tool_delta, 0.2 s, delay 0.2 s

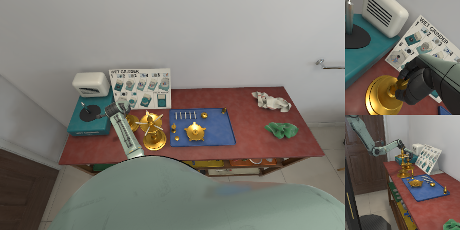R -316 821 533, -1 100 0, -10 0 99, 24, tips 19 33 148, 31 77 150, 8 77 149, -14 49 72. Base. Head -23 57. Camera 939, 0 84 55, 100 0 0

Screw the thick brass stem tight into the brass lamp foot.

R498500499499499561485t501514496i499492498m499493497r500501497 B500500500
